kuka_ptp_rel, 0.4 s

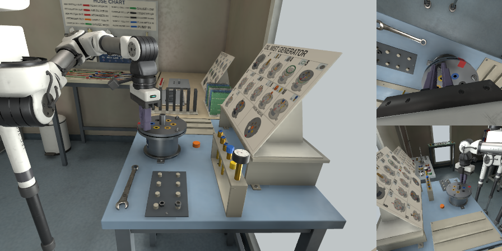R joints -82 107 69 138 63 90 -80, 530 36 967, 0 0 -100, -34 94 0, 12. Torso joints 576. Camera 485 -579 1237, 26 88 -40, 96 -26 5

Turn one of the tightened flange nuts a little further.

PTP_REL {A1 1.23, A2 -3.00, A3 -0.86, A4 -0.03, A5 1.21, A6 2.77, A7 14.33}
GRIP(0.0)
